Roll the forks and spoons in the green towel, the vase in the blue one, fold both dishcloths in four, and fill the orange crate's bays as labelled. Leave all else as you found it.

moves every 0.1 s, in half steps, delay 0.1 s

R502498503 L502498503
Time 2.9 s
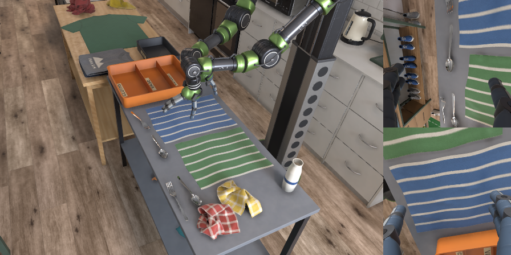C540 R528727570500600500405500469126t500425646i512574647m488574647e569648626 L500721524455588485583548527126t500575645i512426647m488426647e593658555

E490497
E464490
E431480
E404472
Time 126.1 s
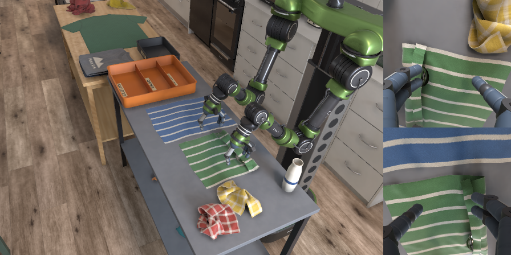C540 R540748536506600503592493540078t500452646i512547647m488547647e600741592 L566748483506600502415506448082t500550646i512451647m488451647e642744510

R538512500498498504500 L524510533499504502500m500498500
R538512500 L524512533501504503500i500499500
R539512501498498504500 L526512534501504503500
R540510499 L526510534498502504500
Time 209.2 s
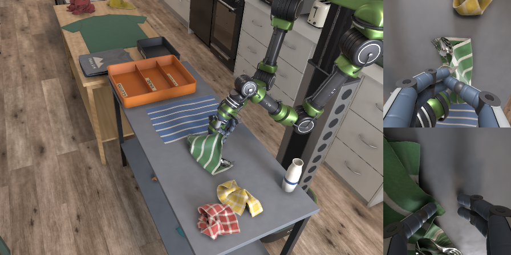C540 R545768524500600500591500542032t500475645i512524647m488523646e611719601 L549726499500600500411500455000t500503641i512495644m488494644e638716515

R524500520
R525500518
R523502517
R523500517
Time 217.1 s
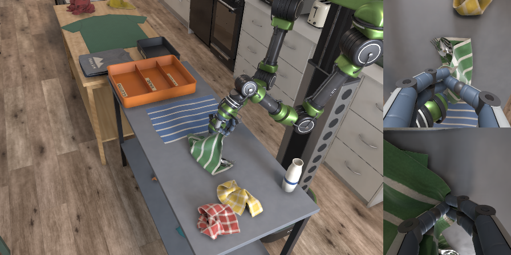C540 R545768526500600500591500542000t500495646i512506647m488504647e612720603 L549726499500600500411500455000t500503641i512495644m488494644e638716515

Rt500508496i500494497m500493497
Rt500520488i500485492m500483491
Rt500530480i500477486m500475485
Rt500531479i500476486m500474485
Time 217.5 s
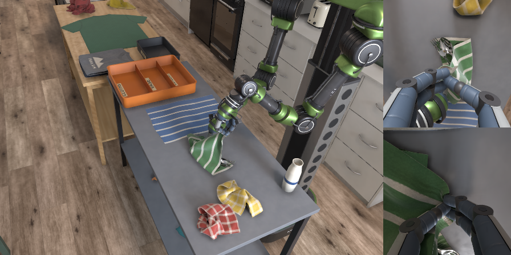C540 R545768526500600500591500542000t500498645i512503646m488502647e612720603 L549726499500600500411500455000t500503641i512495644m488494644e638716515

Rt500529480
Rt500527481
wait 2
R501496503
R500488504
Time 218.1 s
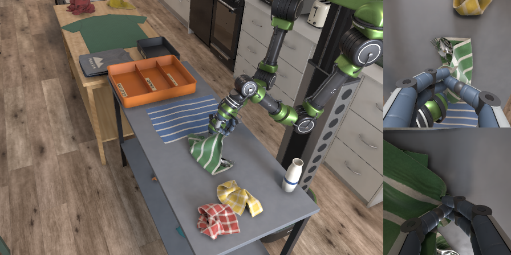C540 R545768526500600500591500542000t500500644i512500645m488500646e612720603 L549726499500600500411500455000t500503641i512495644m488494644e638716515

R497480505
R497476505m500480487
R497476505t500521485i500483490
R497476505t500518487i500485491m500485491
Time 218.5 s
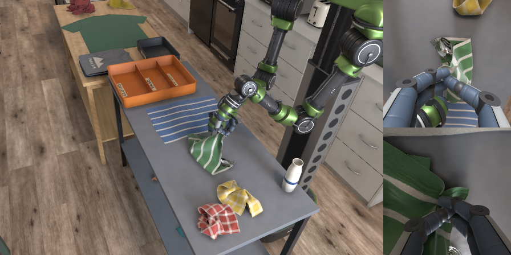C540 R544765527500600500591500542000t500508640i512495643m488492642e612720603 L549726499500600500411500455000t500503641i512495644m488494644e638716515

R497476505t500518486m500486491
R497478505
R498484504
hold
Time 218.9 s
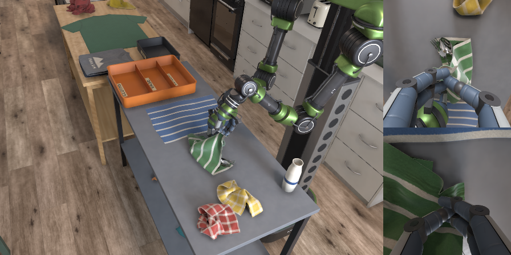C540 R544761528500600500591500542000t500508640i512495643m488492642e612720603 L549726499500600500411500455000t500503641i512495644m488494644e638716515

R502496501
hold
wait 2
R496488505 L500498496
R489476510 L499498488
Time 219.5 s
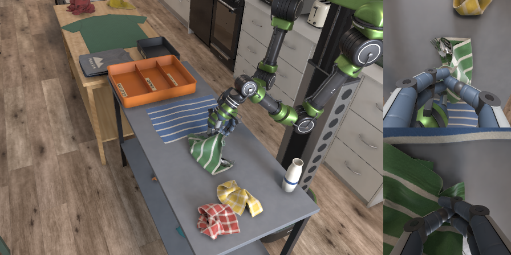C540 R544761528500600500591500542000t500508640i512495643m488492642e612720603 L549726499500600500411500455000t500503641i512495644m488494644e638716515

R485466513 L499496484500498500500
R484466515 L499496484
R484466515 L499496484
R484466515 L499498484
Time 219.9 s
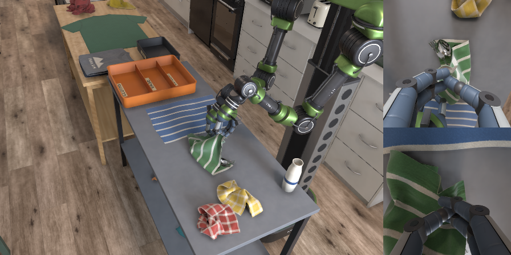C540 R541756530500600500591500542000t500508640i512495643m488492642e611720603 L549726497500600500411500454000t500503641i512495644m488494644e637716514

R486466516 L499496484500498500500
R487466514 L499496484
R486464516 L499496484
R484464515t500487505i500509504m500512504 L499498484
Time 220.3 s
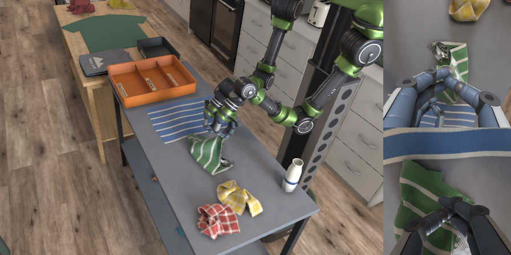C540 R538750532500600500591500542000t500508640i512495643m488492642e609719602 L548725494501600500412501453000t500503641i512495644m488494644e636715513

R484466515 L498498486499498502500
R485466513 L499496484
R484466515 L499496484
R484466515 L499496484
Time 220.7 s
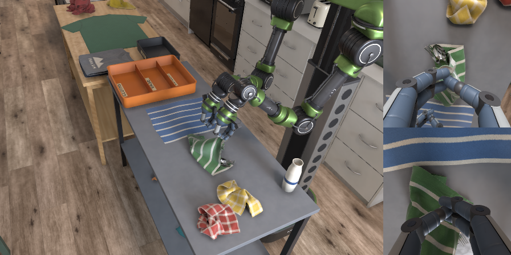C540 R535744535500600500591500542000t500504641i512496643m488495643e607719601 L548725491500600500412500453000t500503641i512495644m488494644e635715512

R483466512 L497498483500498500500
R482468509 L496496485
R479468503t500490503i500509504m500510504 L494496484
R475470497 L492496485
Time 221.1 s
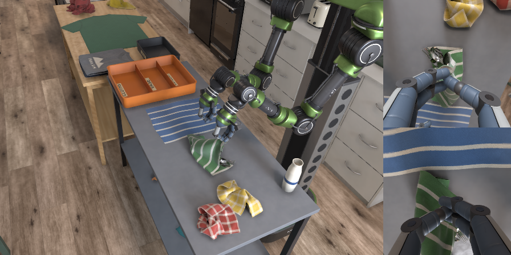C540 R532738537500600500591500542000t500504641i512496643m488495643e605718600 L547725488500600500412500452000t500503641i512495644m488494644e634715511

R471472491 L489496486
R470474488 L487494485
R470476488t500491503m500510505 L486494487500498500500
R468476488 L486494487
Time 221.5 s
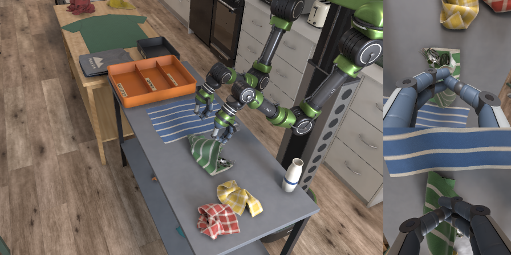C540 R527734536500600500591500542000t500503640i512495642m488495642e600716596 L545724485500600500412500452000t500503641i512495644m488494644e632714510

R468474488 L488494488
R468474488t500491503m500511505 L489494486
R468474488 L489494486
R468474488i500511505 L487494485
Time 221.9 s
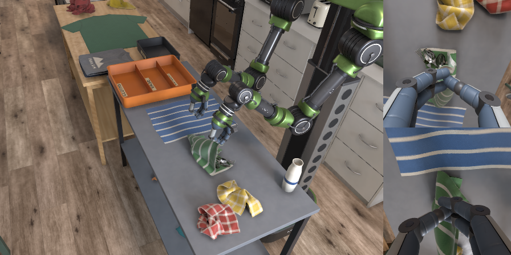C540 R521729533500600500591500542000t500503640i512495642m488494642e594713592 L542723482500600500413500451000t500503641i512495644m488494644e629712508

R468474488t500491502 L486494487
R468474488 L486494487
R470476488m500512506 L486496487500498500500
R472476489t500491503i500512506 L489494486
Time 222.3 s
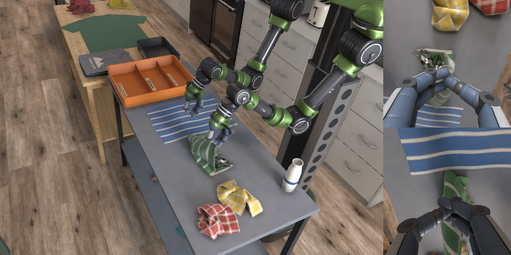C540 R515725531500600500591500542000t500502639i512494641m488493642e589710588 L539723480500600500413500451000t500503641i512495644m488494644e627711507

R481482493m500513506 L493496490
hold
Rt500491502 L500498500
Rt500490502
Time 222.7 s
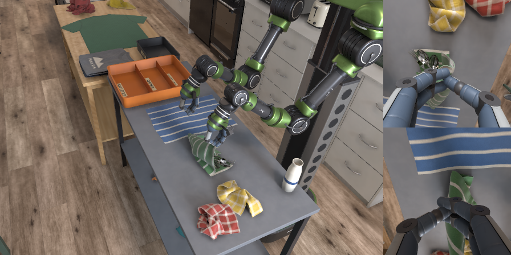C540 R511722529500600500591500542000t500501639i512494641m488493641e585707586 L537722478500600500413500450000t500503641i512495644m488494644e625710506

hold
hold
Rt500491503
hold
hold
R502498501
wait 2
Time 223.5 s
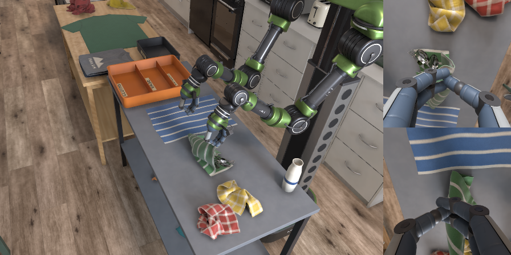C540 R511722529500600500591500542000t500500638i512493641m488491641e585707586 L537722478500600500413500450000t500503641i512495644m488494644e625710506

hold
hold
hold
hold
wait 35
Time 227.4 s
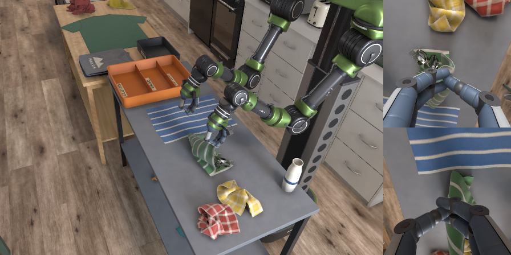C540 R511722529500600500591500542000t500500638i512493641m488491641e585707586 L537722478500600500413500450000t500503641i512495644m488494644e625710506

hold
R513510506t500490503i500516508m500516508 L511502510
R525522512t500479505i500526509m500526509 L520508518
R535530514t500466505i500537509m500536509 L527512523
R539530516t500460504i500544508m500542508 L528512526500502500500
R537530515t500464504m500539508 L528512526
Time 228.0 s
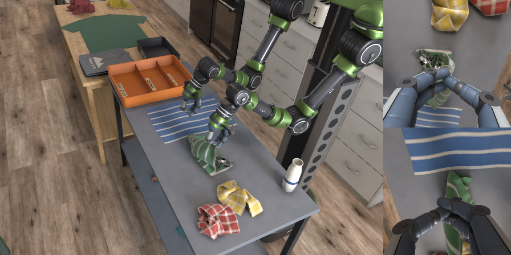C540 R514725530500600500591500542000t500494639i512501644m488494641e588710588 L540724480500600500413500450000t500503641i512495644m488494644e628711507

R537530515t500485500m500521500 L526512525
R535532514t500497501i500506499m500509499 L527512523
R535532514t500501501i500501499 L527514523
R537532515t500503501m500501499 L527514523500502500500
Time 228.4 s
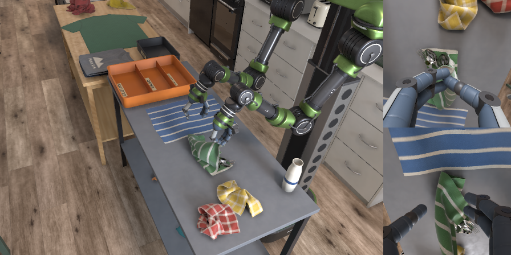C540 R520731533500600500591500542058t500460643i512536648m488534648e595713592 L544726484500600500413500451000t500503641i512495644m488494644e632714510

R537530515t500503501i500499499m500499499 L526514525
R537530515 L526512525
R536530512 L527512523
R538530509t500501501i500499500 L526514521
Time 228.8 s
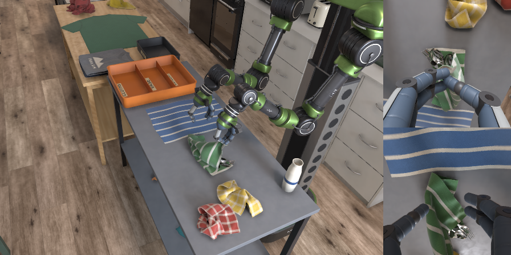C540 R527737535500600500591500542054t500463644i512535647m488534647e601716597 L549729488500600500412500452000t500503641i512495644m488494644e637716512

R537528506t500501501 L527514519
R539526502t500501501 L527514519
R539524501m500499500 L525514518
R539524501t500501500 L525516518
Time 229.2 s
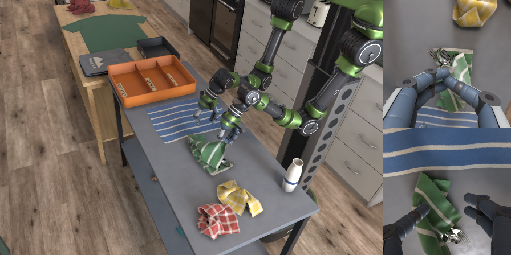C540 R533742536500600500591500542053t500464645i512534647m488534647e606718601 L553731492500600500412500452000t500503641i512495644m488494644e643718513

R539524501t500501500i500499499 L525516518
R539524501 L525516518
R539524501 L525516518
R539524501 L525516518
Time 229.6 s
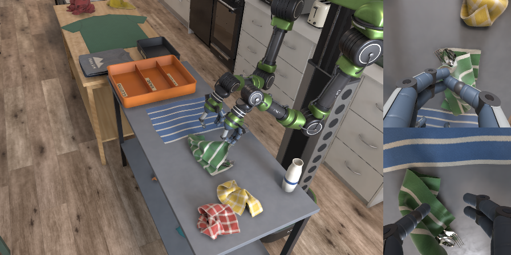C540 R540747536500600500591500542051t500465645i512533646m488533647e611720604 L557734495500600500412500452000t500503641i512495644m488494644e648719515

R536522499 L523514517
R525514498 L516510512
R513506500
hold
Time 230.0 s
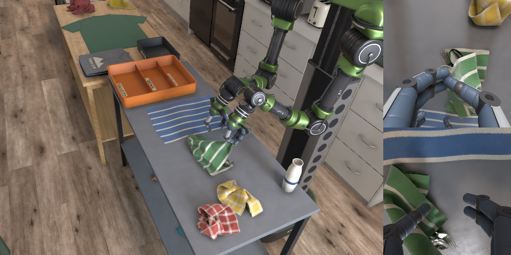C540 R546750536500600500591500542051t500465645i512533646m488533647e614721607 L561737498500600500412500452000t500503641i512495644m488494644e653720516

hold
R507510485t500504500i500496500m500495499 L504498495
R513518471t500505500m500494499 L507498490
R518524460i500496500 L509498486
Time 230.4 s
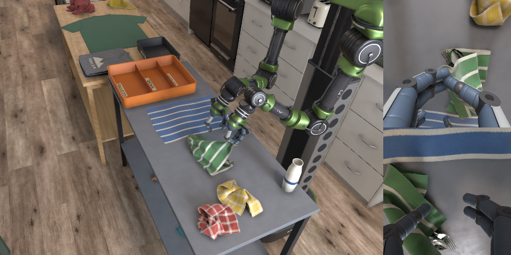C540 R546751535500600500591500542050t500466645i512532646m488533647e615721607 L561737498500600500412500452000t500503641i512495644m488494644e653720516

R518526456t500505500i500496500m500495500 L509498485
R518528456t500501500i500500501m500500501 L509498485
R518526456t500508498i500494499m500494499 L509498485
R518526456t500502500i500497500m500498500 L509500486
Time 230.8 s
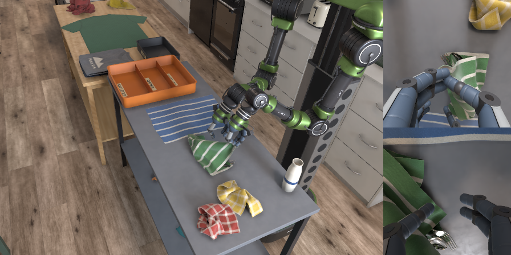C540 R549756528500600500591500542039t500471645i512528646m488527647e614720604 L562737495500600500413500452000t500503641i512495644m488494644e654720515

R518526457t500509498i500492498m500492498 L510500487
R512526468t500499501i500500501m500500501
R509526480m500502501 L504498495
R506526487m500503501
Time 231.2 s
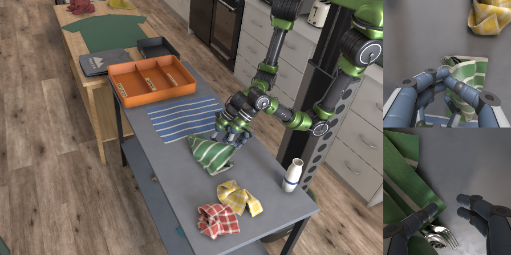C540 R552761520500600500591500542028t500478644i512523646m488522646e613719600 L564737492500600500412500452000t500503641i512495644m488494644e655721515

R506524492i500501500
R504520495
R503514499
R502512501
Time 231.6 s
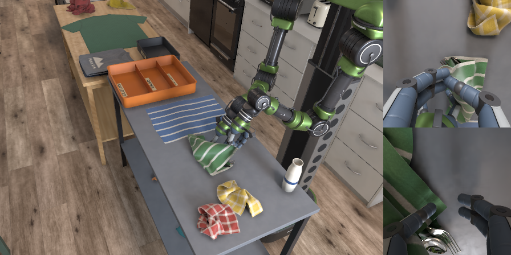C540 R553765518500600500591500542034t500474645i512525647m488525647e613719600 L564737492500600500412500452000t500503641i512495644m488494644e655721515

R501510503
R501510503
R501510503
R507506508 L503500503
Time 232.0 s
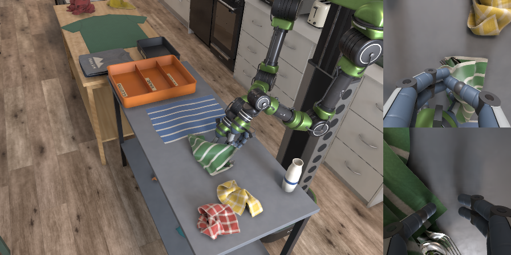C540 R553768518500600500591500542034t500474645i512525647m488525647e613719600 L564737492500600500412500452000t500503641i512495644m488494644e655721515

R514502517 L504502506
R520502524t500499500 L506504507
R521502525 L507504508
R521502525 L506504507
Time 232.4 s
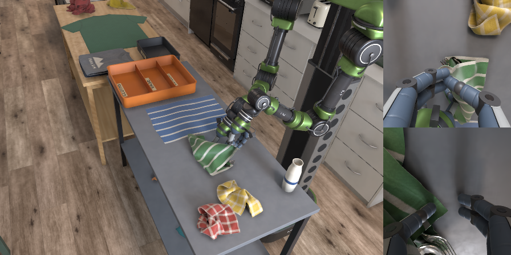C540 R554768520499600500591501542034t500474645i512525647m488525647e614720602 L564738493500600500412500452000t500503641i512495644m488494644e655721515

R523502526 L506502507
R523502526m500501500 L506502507
R523502526 L506502507
R521502525t500501501 L506504507
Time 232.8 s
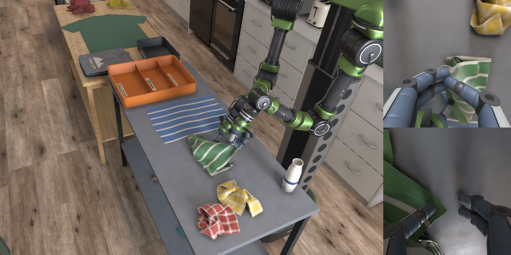C540 R558768524499600500591501542035t500473645i512525647m488524647e617721607 L565738494500600500412500452000t500503641i512495644m488494644e656721516

R521502525 L506504507
R521502525 L506504507
R523502526 L506504507
R523504526t500501500 L506504507
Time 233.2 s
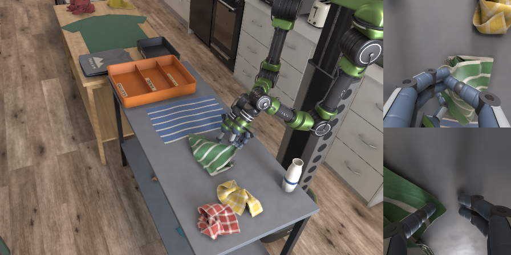C540 R561768528499600499591501542035t500473646i512525647m488525647e620721611 L566739495500600500412500452000t500503641i512495644m488494644e658721516

R523504526 L506504507
R522504528 L506502507
R522502528 L506502507
R522502528 L506502507
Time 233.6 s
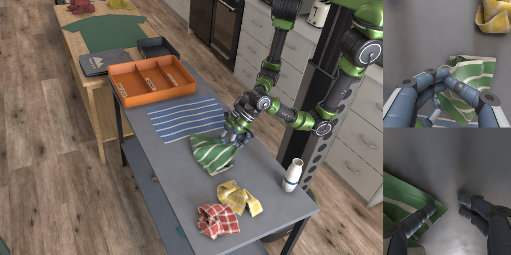C540 R565768532499600499591501542034t500474646i512525647m488525647e622722616 L566740496500600500412500452000t500503641i512495644m488494644e659721516

R520502524t500497500i500504500m500504500 L506504507
R514496517t500490499i500510500m500509500
R509490509t500488499i500509500
R505482503t500490499
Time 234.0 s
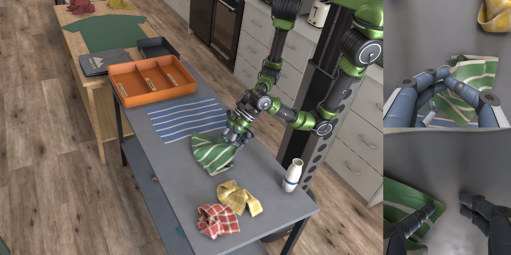C540 R568768536499600500591501542041t500470646i512528647m488529647e624722620 L567741497500600500412500452000t500503641i512495644m488494644e660721517

R502478501t500498500
R502478501
R499480502
R490480498
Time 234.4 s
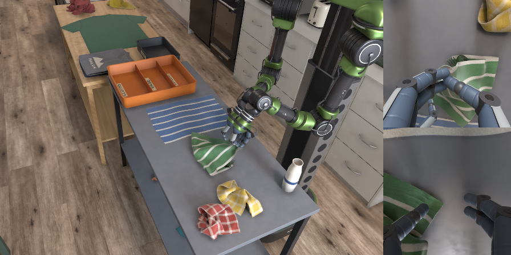C540 R568765537500600500591500542054t500463645i512534647m488534647e624722620 L567741497500600500412500452000t500503641i512495644m488494644e660721517

R479482493t500501500
R472484489
R467486489
R467486489
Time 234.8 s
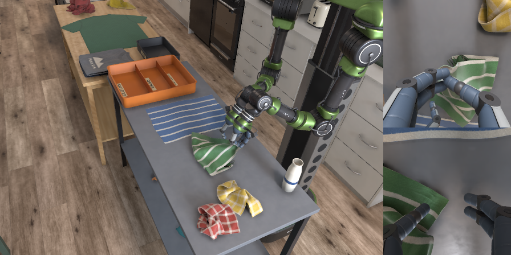C540 R565762536500600500591500542053t500464645i512534647m488534647e623722617 L567741497500600500412500452000t500503641i512495644m488494644e660721517

R467484489
R469484490
R472484489
R481490493
